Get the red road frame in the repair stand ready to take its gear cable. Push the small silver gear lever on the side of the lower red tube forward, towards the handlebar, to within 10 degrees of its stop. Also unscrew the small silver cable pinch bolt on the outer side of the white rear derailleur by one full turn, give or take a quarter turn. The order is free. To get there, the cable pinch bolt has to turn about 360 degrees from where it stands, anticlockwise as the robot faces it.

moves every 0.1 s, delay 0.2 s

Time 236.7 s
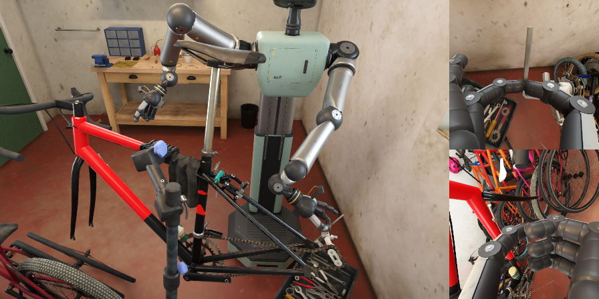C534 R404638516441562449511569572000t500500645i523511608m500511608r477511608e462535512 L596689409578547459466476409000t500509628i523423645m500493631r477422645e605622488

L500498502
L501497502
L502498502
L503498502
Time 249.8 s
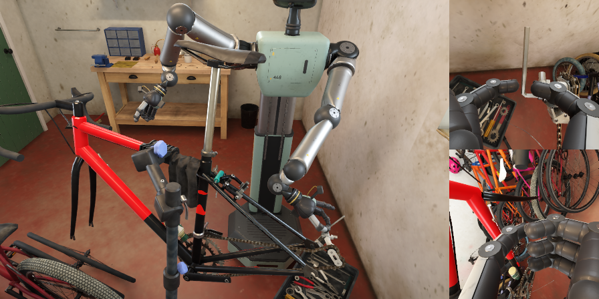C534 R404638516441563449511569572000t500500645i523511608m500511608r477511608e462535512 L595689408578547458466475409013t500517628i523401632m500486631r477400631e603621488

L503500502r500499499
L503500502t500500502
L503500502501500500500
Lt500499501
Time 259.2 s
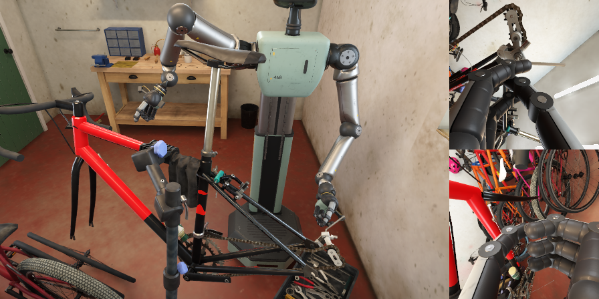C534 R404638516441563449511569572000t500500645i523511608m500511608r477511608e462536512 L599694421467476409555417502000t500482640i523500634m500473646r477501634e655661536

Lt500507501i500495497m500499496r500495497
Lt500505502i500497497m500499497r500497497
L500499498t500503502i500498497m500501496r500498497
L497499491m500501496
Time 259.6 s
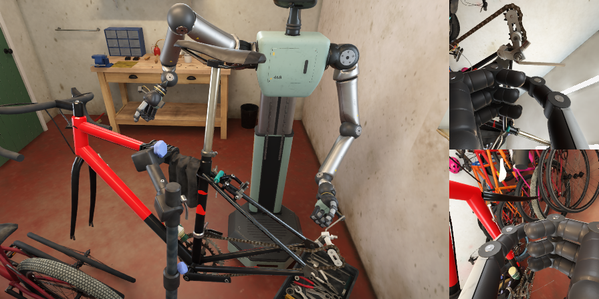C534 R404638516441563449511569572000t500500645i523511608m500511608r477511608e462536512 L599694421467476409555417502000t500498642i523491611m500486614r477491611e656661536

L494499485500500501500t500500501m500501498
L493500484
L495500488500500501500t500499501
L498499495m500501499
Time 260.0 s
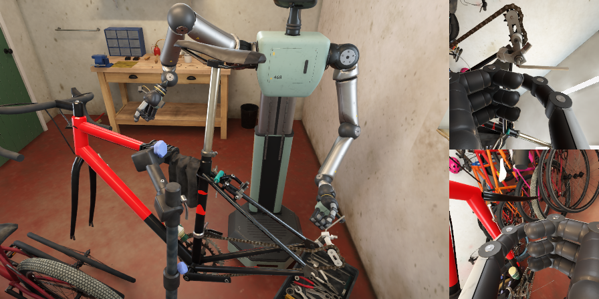C534 R404638516441563449511569572000t500500645i523511608m500511608r477511608e462536512 L597694418467476409556417502000t500501644i523489608m500487609r477489608e652661533

hold
Lt500499500m500501499
L501499501
hold
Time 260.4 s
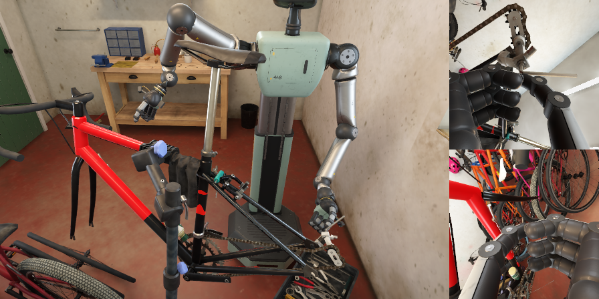C534 R404638516441563449511569572000t500500645i523511608m500511608r477511608e462535512 L596694414468476409556417502000t500501645i523489608m500488609r477489608e649661531

L500499499
L500499499
L500498499
L501498499
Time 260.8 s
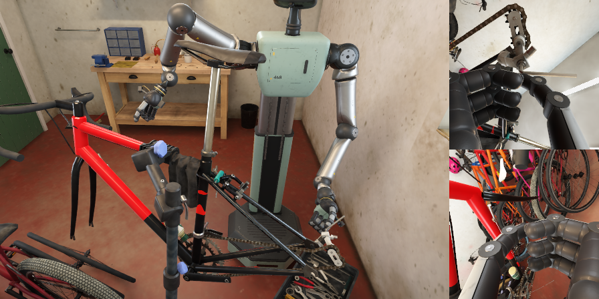C534 R404638516441563449511569572000t500500645i523511608m500511608r477511608e462536512 L595694414467476409556417502000t500500645i523489608m500489608r477489608e649661530

L501498499
L501499499
L500499499
L500499498
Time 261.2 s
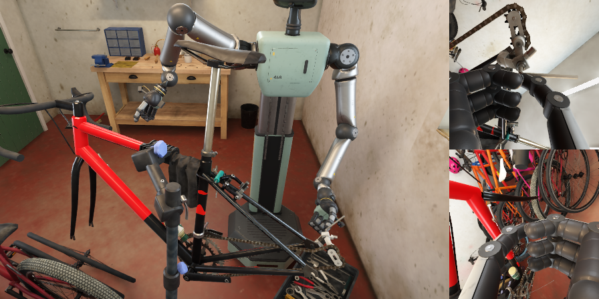C534 R404638516441563449511569572000t500500645i523511608m500511608r477511608e462535512 L595694413468476409556417502000t500500645i523489608m500489608r477489608e648661530

L500498499
L500498499
L500498498t500501501
L501499501
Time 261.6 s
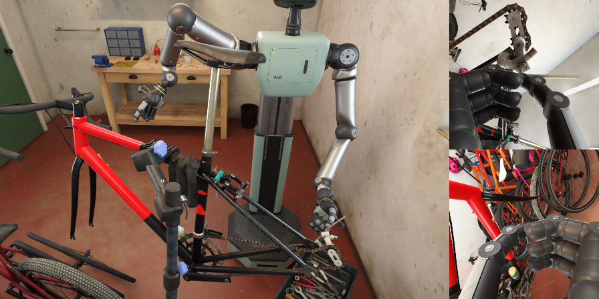C534 R404638516441563449511569572000t500500645i523511608m500511608r477511608e462536512 L595693412468476409556417502000t500499644i523489608m500489608r477489608e648661529

hold
Lt500502502
hold
hold
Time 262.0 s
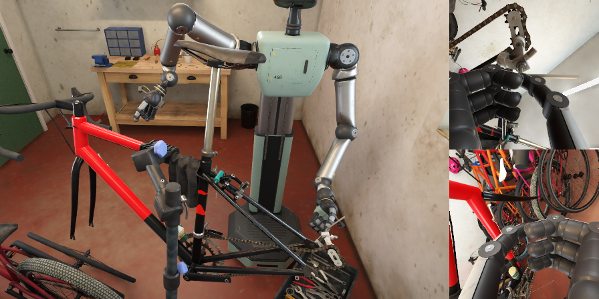C534 R404638516441563449511569572000t500500645i523511608m500511608r477511608e462536512 L595694412468476409556417502000t500499644i523489608m500489608r477489608e648661529

Lt500503501
hold
hold
hold
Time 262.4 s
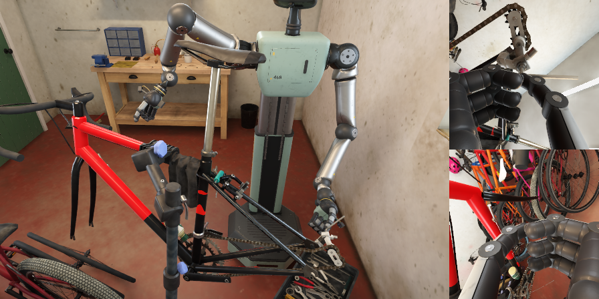C534 R404638516441563449511569572000t500500645i523511608m500511608r477511608e462536512 L595694412467476409556417502000t500499645i523489608m500489608r477489608e648661529

L502498503499499497500
L503496506498499494500
L505488509497498490500
L507477510496497488500t500501500
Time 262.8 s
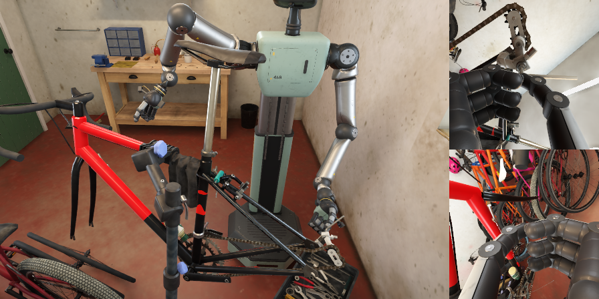C534 R404638516441563449511569572000t500500645i523511608m500511608r477511608e462536512 L595693413468476409555416503000t500500645i523489608m500489608r477489608e648661529

L509467506496498491500t500499500
L509463500497499495500
L508468495499500499500
L508477493501501503500t500499499
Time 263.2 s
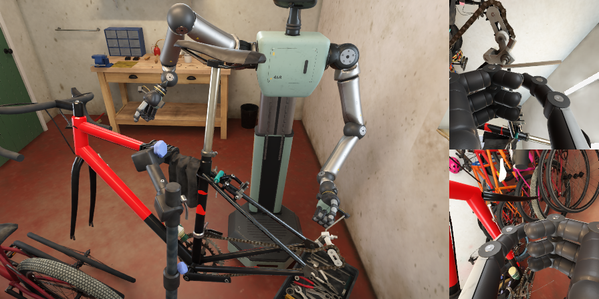C534 R404638516441563449511569572000t500500645i523511608m500511608r477511608e462535512 L597685415467476409542410508000t500501646i523489608m500489608r477489608e660659531

L509489493503502508500
L510498495504503513500
L510504497504504514500
L511504497504504512500
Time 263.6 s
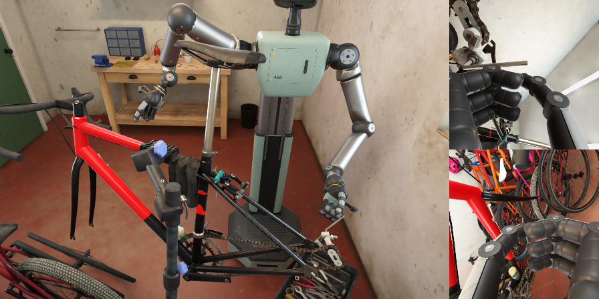C534 R404638516441563449511569572000t500500645i523511608m500511608r477511608e462536512 L601675412467476409545411507000t500500645i523489608m500489608r477489608e667655530

L510505497504503510500
L511506496504502509500
L510506496503502508500
L511507495503502508500
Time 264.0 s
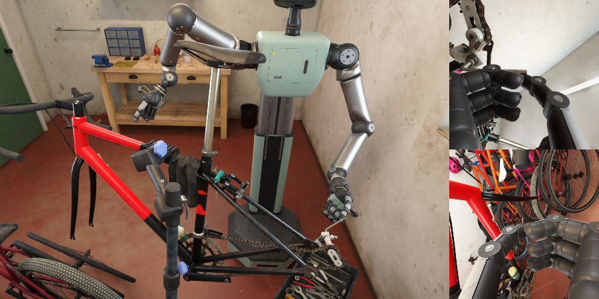C534 R404638516441563449511569572000t500500645i523511608m500511608r477511608e462536512 L605677411467476409561421499000t500500645i523489608m500489608r477489608e667656531

L512510494503501507500
L514512493503501506500t500500501
L515514492504500506500
R504498498 L516516492504500505500
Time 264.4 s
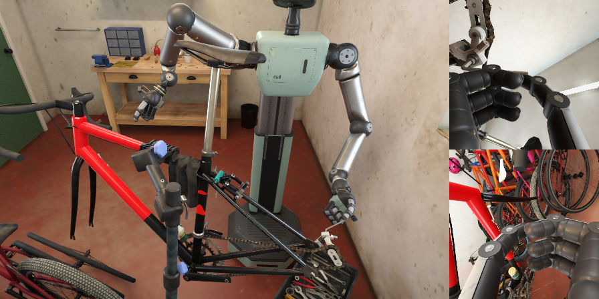C534 R403639517441562449511569572000t500500645i523511608m500511608r477511608e462535512 L606678410466475409570429493000t500500645i523489608m500489608r477489608e665656530

R504498497 L517518491504499503500
L518518490504498502500
L518519489504498501500t500499500
L518520488504498501500
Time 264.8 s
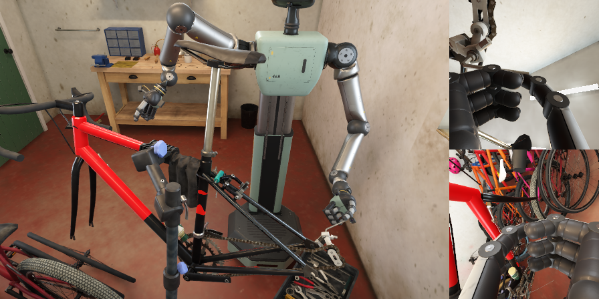C534 R403638518441562449511569572000t500500645i523511608m500511608r477511608e462535511 L606678410465473410576436490000t500501646i523489608m500489608r477489608e663657530

L517521488505498500500
hold
L518522488505497499500
hold
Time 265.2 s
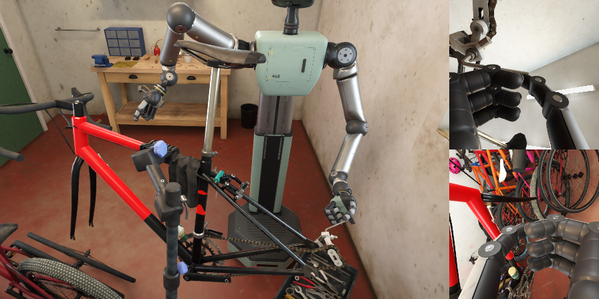C534 R403638518441562449511569571000t500500645i523511608m500511608r477511608e463535511 L607678410465472411578439488000t500500645i523489608m500489608r477489608e662657530

L518522488505497499500
Lt500500499
hold
hold
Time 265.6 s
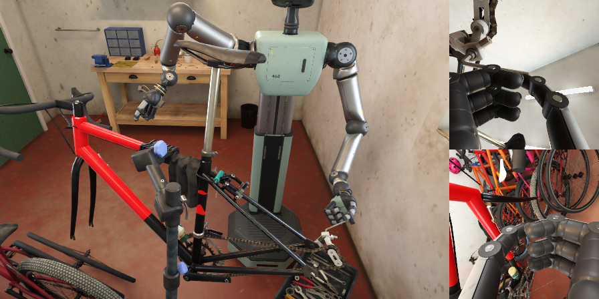C534 R403638518441562449511569571000t500500645i523511608m500511608r477511608e463535511 L607679409465472411579440488000t500500645i523489608m500489608r477489608e662657530

L518523488
L519524488505497499500t500500501
Lt500500501
L519524488505497499500
hold
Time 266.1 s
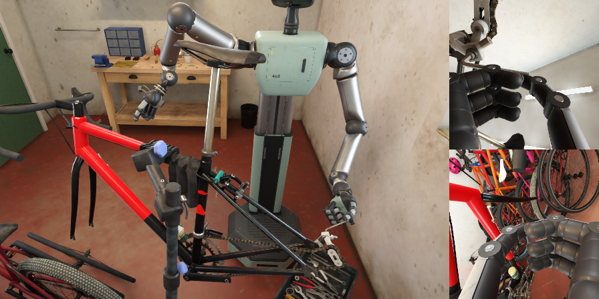C534 R403638518441562449511569571000t500500645i523511608m500511608r477511608e463535511 L607679409465472411580441488000t500500644i523489608m500489608r477489608e661658530

hold
L519524487505497499500
L519525487
hold
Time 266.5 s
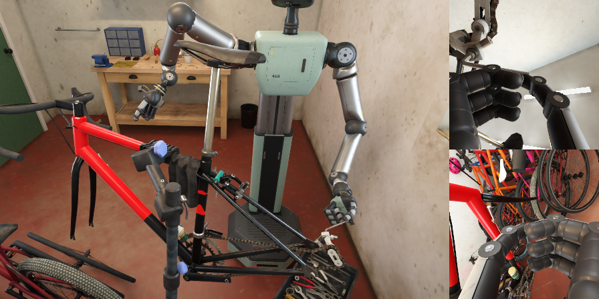C534 R403638518441562449511569571000t500500645i523511608m500511608r477511608e463535511 L607679409465471411580442487000t500500645i523489608m500489608r477489608e661658530

L519525487506497498500
Lt500500501
hold
L518524488505497498500
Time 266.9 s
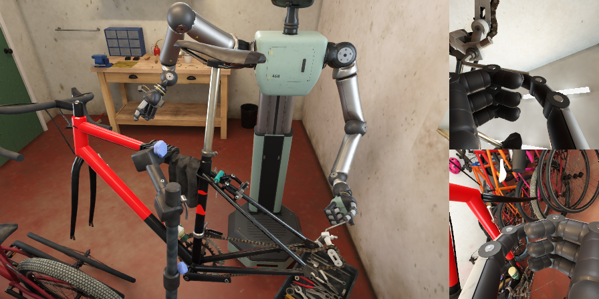C534 R403638518441562449511569571000t500500645i523511608m500511608r477511608e463535511 L607679409465472411581443487000t500499644i523489608m500489608r477489608e661658530

L518525488505497499500
L518526487506497500500t500503502
hold
L517525488t500503503
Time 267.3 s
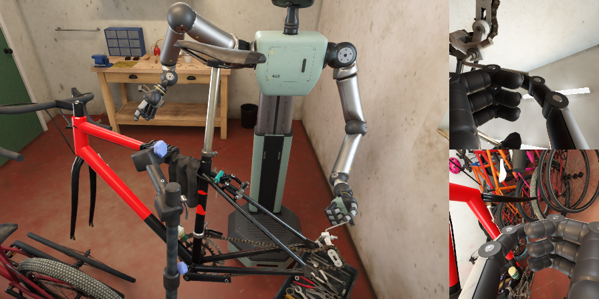C534 R404638518441562449511569571000t500500645i523511608m500511608r477511608e463535511 L608679409465471411581443486000t500498644i523489608m500489608r477489608e661658529

Lt500503503
Lt500504503
hold
R500500499
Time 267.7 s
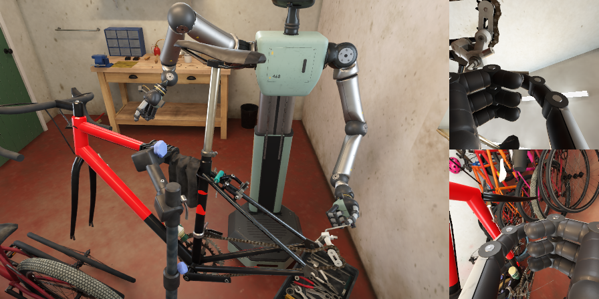C534 R404638517441562449511569572000t500500645i523511608m500511608r477511608e463535511 L610683408465473410582444485000t500498645i523489608m500489608r477489608e660658530

R499500501 Lt500506503
R499500503
L499507496502501505500t500506502
L499516494504503512500t500505502
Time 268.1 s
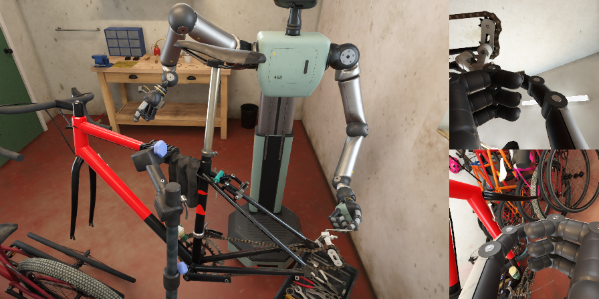C534 R404638516441562449511569572000t500500645i523511608m500511608r477511608e463536511 L612686406467476409581444485000t500498645i523489608m500489608r477489608e661658530

L497521494505504515500
R502499499 L496521496506504515500
R502499501 L494519499506503515500t500500499
L491517501505504516500t500499499
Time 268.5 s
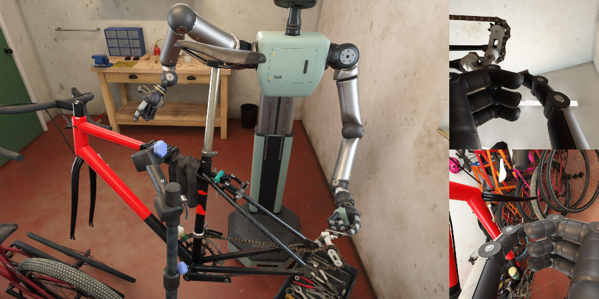C534 R404638516441563449511569572000t500500645i523511608m500511608r477511608e462536511 L611692404467476409588457479000t500504647i523489608m500489608r477489608e653659528

L488514502505504516500t500498499
L488513502506504515500t500497499
L488513502506504515500t500496498
L488512502506504515500t500496498
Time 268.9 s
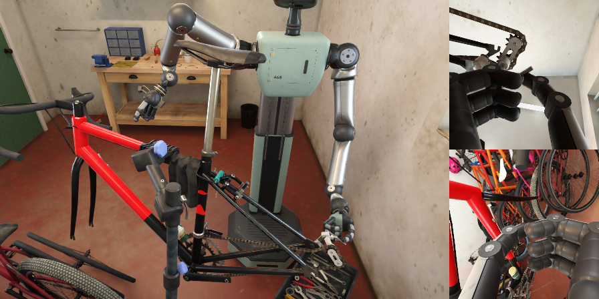C534 R404638516441563449511569572000t500500645i523511608m500511608r477511608e462535512 L607700404467475409594481471000t500504647i523489608m500489608r477489608e642660525

L487510503506504515500t500496498
L486509504506504516500t500496498
L485507505505504516500
L485505505505505515500t500497499
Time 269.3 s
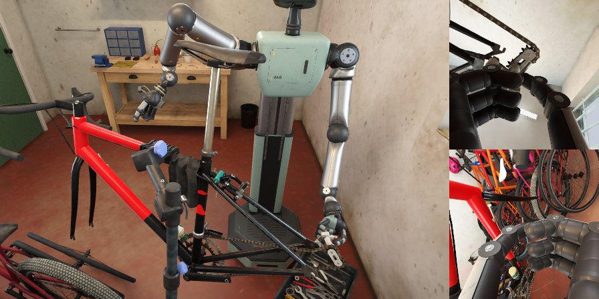C534 R404638516441563449511569572000t500500645i523511608m500511608r477511608e462535512 L601705404467476409594505465000t500502646i523489608m500489608r477489608e634659522

L485503506506505515500t500497499
L485501506506504516500
L485498507505504516500
L484496508505504515500
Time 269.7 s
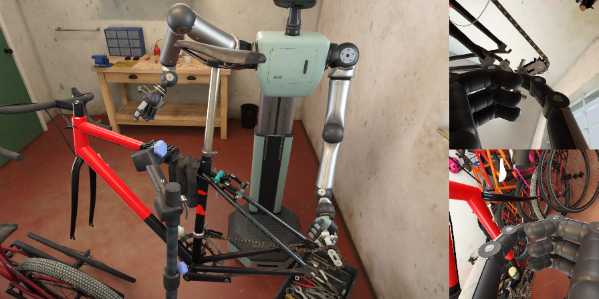C534 R404638516441563449511569572000t500500645i523511608m500511608r477511608e462535512 L594708406467476409587530461000t500500645i523489608m500489608r477489608e628658521

L485494509506504515500
L486492509506504515500t500499500
L488490509505504515500
L489488508505505516500
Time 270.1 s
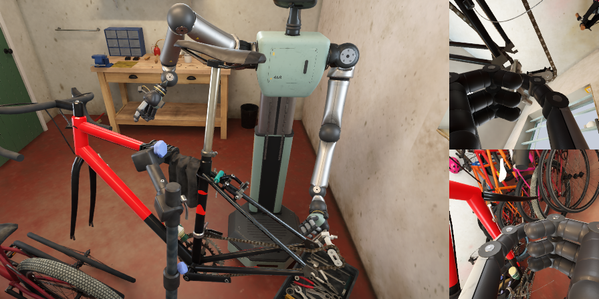C534 R404638516441563449511569572000t500500645i523511608m500511608r477511608e462535512 L587707409467476409575553460000t500499645i523489608m500489608r477489608e627660526

L491486508505505516500t500499500
L493485508505504515500
L494484508505504515500t500500499
L496483507505504516500
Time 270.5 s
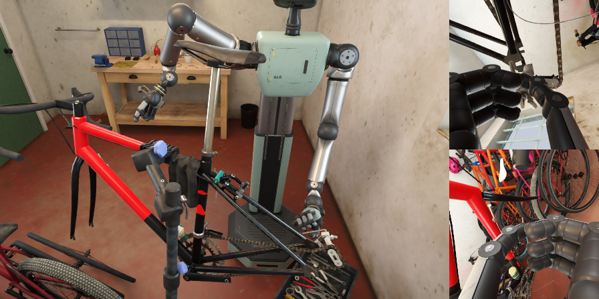C534 R404638516441563449511569572000t500500645i523511608m500511608r477511608e462535512 L582702412467476409557572461000t500499645i523489608m500489608r477489608e627663534

L498482506505504516500
L500482506505504515500
L503482505505504515500
L506482505505505516500
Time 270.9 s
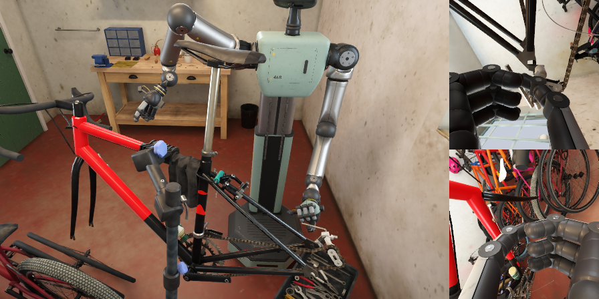C534 R404638516441563449511569572000t500500645i523511608m500511608r477511608e462535512 L579696415467476408536586465000t500500645i523489608m500489608r477489608e628665541

L507482504505505516500
L509483503505504516500
L511484501505504515500
L512485500505504515500t500498500
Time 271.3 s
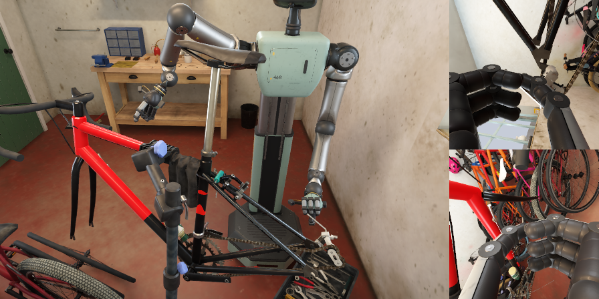C534 R404638516441563449511569572000t500500645i523511608m500511608r477511608e462535511 L581688416467476409513595471000t500500645i523489608m500489608r477489608e629666548

L514487499505504516500
L515489499505504516500
L517490498505504515500
L518492497505504515500
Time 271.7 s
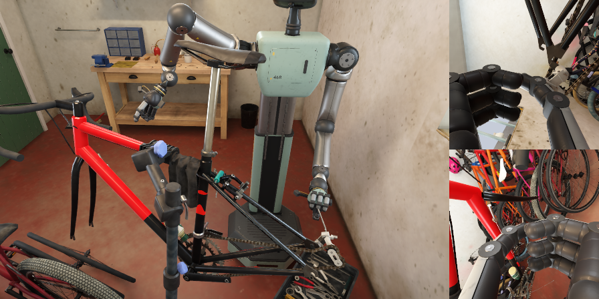C534 R404638516441563449511569572000t500500645i523511608m500511608r477511608e462535511 L585682416467476409489597479000t500500645i523489608m500489608r477489608e630667551

L518494497505504515500
L518497496506504516500
L518499495505504516500
L518501494505504516500
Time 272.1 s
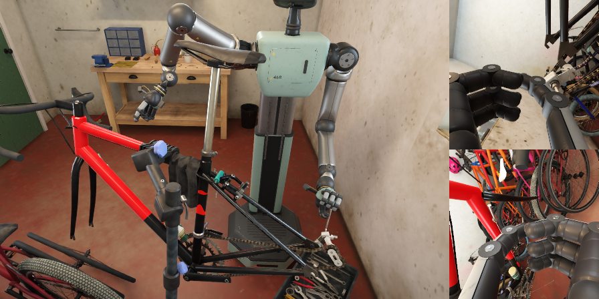C534 R404638516441563449511569572000t500500645i523511608m500511608r477511608e462535511 L592679415467476409466593488000t500499645i523489608m500489608r477489608e631667552

L518504494505505516500t500500499
L516505494505504515500
L511504496504502509500t500501500
L504501499501501503500
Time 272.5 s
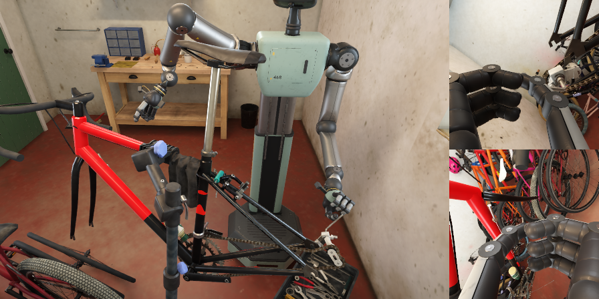C534 R404638516441563449511569572000t500500645i523511608m500511608r477511608e462535511 L600680412467476409444583498000t500499645i523489608m500489608r477489608e632667550

hold
L501499502
L501499503
L503500512
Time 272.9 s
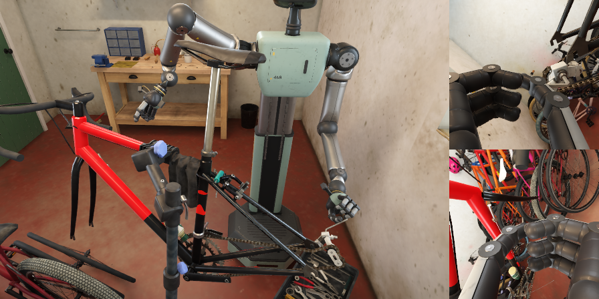C534 R404638516441563449511569572000t500500645i523511608m500511608r477511608e462536511 L602681410467476409437578502000t500500645i523489608m500489608r477489608e632666548

L505501523
L507503537500500499500
L508504547499499497500
L508505547496497492500
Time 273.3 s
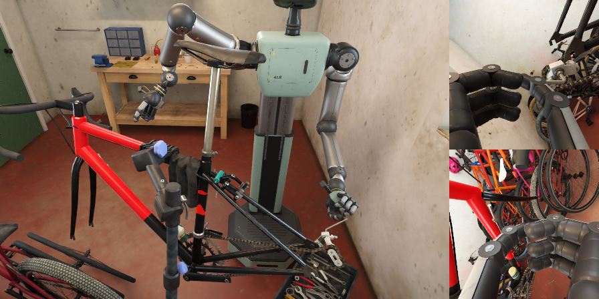C534 R404638516441563449511569572000t500500645i523511608m500511608r477511608e462536511 L603681415467476409437578502000t500500645i523489608m500489608r477489608e633667553

L506506540494497488500
L503507528494496485500
L502507516494495484500
L500506508494496484500
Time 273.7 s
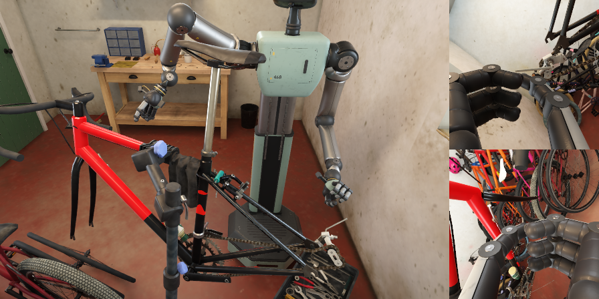C534 R404638517441562449511569572000t500500645i523511608m500511608r477511608e462536512 L606684434467476409447585497000t500500645i523489608m500489608r477489608e636666571

L499505502494496484500
L497504498494496484500
L497504496494496484500
L497504494494495484500
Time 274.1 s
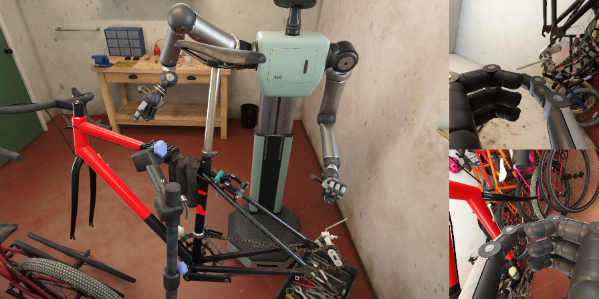C534 R404638516441563449511569572000t500500645i523511608m500511608r477511608e462536511 L606686438467476409469594486000t500500645i523489608m500489608r477489608e639666573

L497504492494495484500
L497504490495496484500
L497504489495496484500
L496504489494496484500
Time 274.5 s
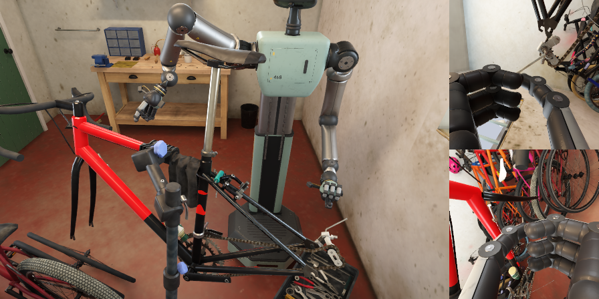C534 R404638516441563449511569572000t500500645i523511608m500511608r477511608e462536511 L604689435467476409494597476000t500500645i523489608m500489608r477489608e640666569

L496504488494495484500
L496503487494495484500
L495503486495496484500
L496503486495496484500
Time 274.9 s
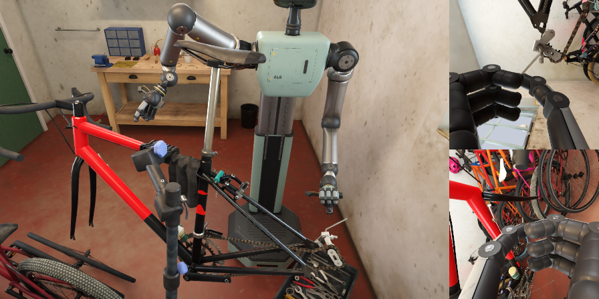C534 R404638516441563449511569572000t500500645i523511608m500511608r477511608e462536511 L602691430467476409520593468000t500500645i523489608m500489608r477489608e641667562

L496504486494495484500
L496504485494495484500
L495503486495496484500
L497502488496497487500
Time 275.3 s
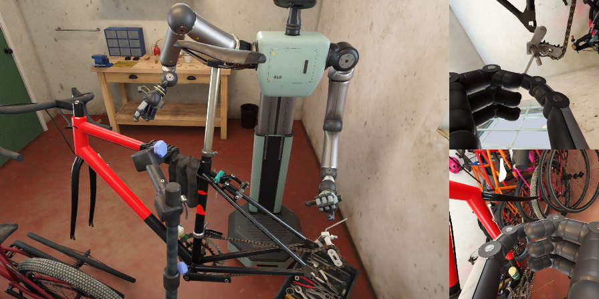C534 R404638516441563449511569572000t500500645i523511608m500511608r477511608e462536511 L600692423467476409544582462000t500500645i523489608m500489608r477489608e641667554

L498502492497498491500
L499500496498498495500
hold
L501499501
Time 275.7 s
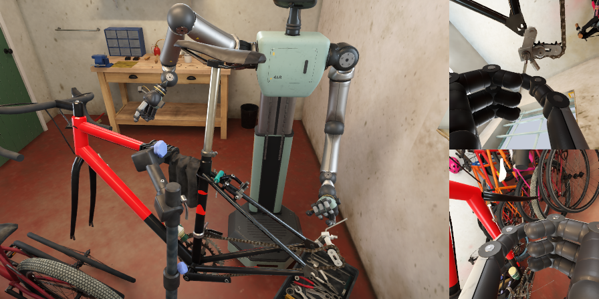C534 R404638516441563449511569572000t500500645i523511608m500511608r477511608e462536511 L598694418467476409560569460000t500500645i523489608m500489608r477489608e641666547

hold
hold
Lt500509504i500495511m500498510r500495511
Lt500533508i500471532m500483529r500471532
Lt500553506i500434531m500456537r500434531
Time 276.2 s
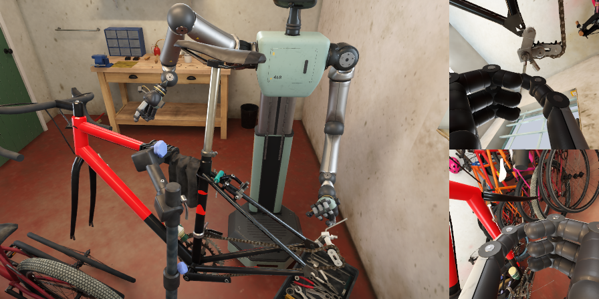C534 R404638516441563449511569572000t500500645i523511608m500511608r477511608e462536511 L597694417467476409562568460000t500500645i523489608m500489608r477489608e640666547

Lt500562498i500423511m500448526r500423511
Li500440490m500456509r500440490
Lt500531492i500470486r500470486
hold
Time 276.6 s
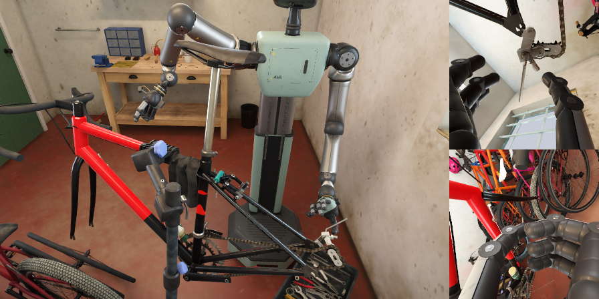C534 R404638516441563449511569572000t500500645i523511608m500511608r477511608e462536511 L597694417467476409562568460077t500544653i523429644m500450647r477429644e640666547

Li500495496m500497499r500495496
Lt500502499m500501500
Lt500497499m500505500
Lt500493500m500508500
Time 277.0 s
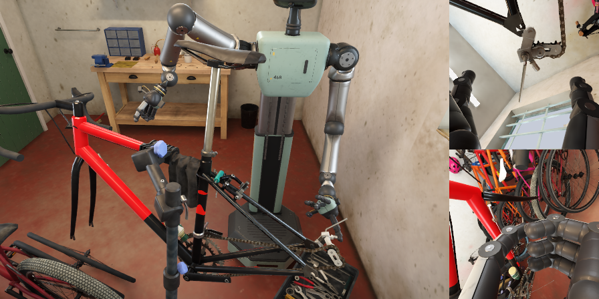C534 R404638516441563449511569572000t500500645i523511608m500511608r477511608e462536511 L597694417467476409562568460126t500574646i523399630m500427647r477399631e640666547

L500499500t500491499m500509499
Lt500490499m500510499
Lt500491500m500510500
Lt500493500m500510500
Lt500494500m500511500
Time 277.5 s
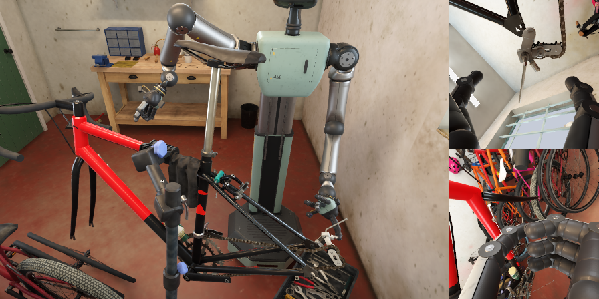C534 R404638516441563449511569572000t500500645i523511608m500511608r477511608e462536511 L597694417467476409562568460108t500565645i523398629m500438647r477398629e640666547

Lt500494500m500511500
Lt500493499m500511496
Lt500492499m500511491
Lt500492500m500511488
